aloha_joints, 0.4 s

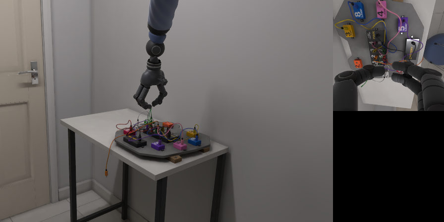R joints 99 71 -122 107 -55 -4 -30, 675 -517 1003, 16 12 -98, -89 45 -10, 14, tips 0 -19 159, 15 17 160, -15 18 160. Torso joints 913. Base. Camera -452 -1096 1335, 88 39 -27, 42 -91 6
[1.721, 1.246, -2.128, 1.873, -0.957, -0.076, -0.526, 0.09, 0.000, -0.019, 0.159, 0.015, 0.017, 0.160, -0.015, 0.018, 0.160, 0.913, 0.000, 0.000, 0.000]

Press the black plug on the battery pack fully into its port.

[1.751, 1.330, -2.185, 2.004, -0.884, -0.231, -1.211, 0.09, 0.000, -0.019, 0.159, 0.015, 0.018, 0.160, -0.015, 0.018, 0.160, 0.911, 0.000, 0.000, 0.000]
